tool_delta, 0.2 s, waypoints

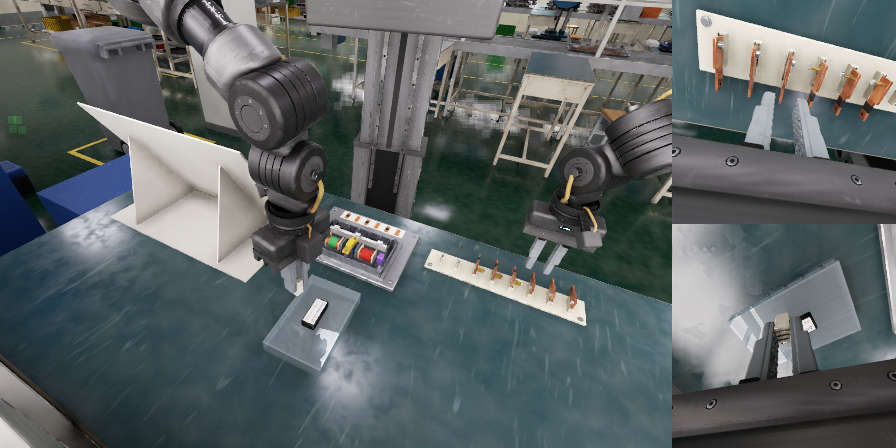R -51 405 357, 0 100 0, 66 0 75, 13. L 408 442 445, 0 100 0, -88 0 47, 20. Base. Camera 502, 2 62 78, 100 -3 0

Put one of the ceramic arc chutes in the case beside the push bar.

R496556500500500496487 L500499501 B500500500
